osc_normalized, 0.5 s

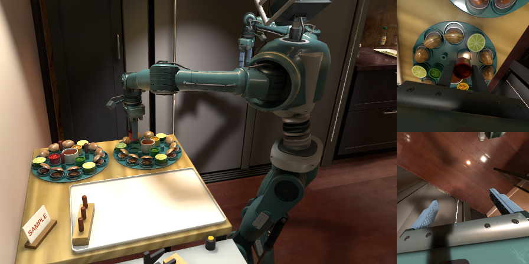R 324 -451 258, 0 0 -100, 0 100 0, 110. L 542 231 88, -1 1 -100, 75 -66 -1, 36. Base. Camera -164 1240 671, 36 -83 -42, -91 -41 4

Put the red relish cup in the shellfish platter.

[0.000, 0.000, 0.000, 0.000, 0.000, 0.000, -1.00, 0.012, -0.012, -0.077, -0.007, -0.002, 0.012, 0.42, 0.000, 0.000, 0.000]
